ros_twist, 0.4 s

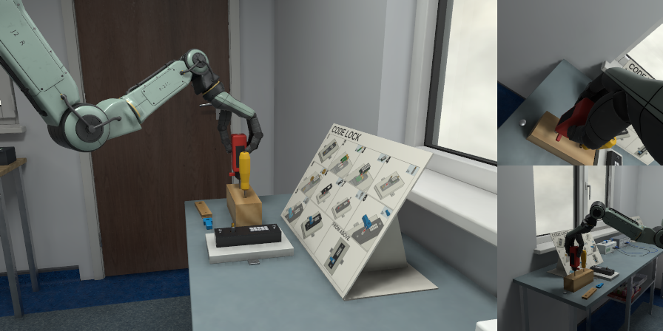R 688 143 196, 0 0 -100, 95 -32 0, 36, tips 20 29 148, 27 83 150, 5 84 150, -16 76 146. Base. Camera 193 -800 398, 47 85 -24, 87 -49 -1

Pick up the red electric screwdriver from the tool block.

twist: {linear: {x: -0.001, y: 0.000, z: 0.108}, angular: {x: 0.00, y: 0.00, z: 0.00}}
gripper: {position: 0.021}
thumb: {thumb_x: 0.000, thumb_y: 0.000, thumb_z: 0.000}
index: {index_x: 0.000, index_y: 0.000, index_z: 0.000}
middle: {middle_x: 0.000, middle_y: 0.000, middle_z: 0.000}
ring: {ring_x: 0.000, ring_y: 0.000, ring_z: 0.000}
cmd_vel: {linear: {x: 0.000, y: 0.000}, angular: {z: 0.000}}
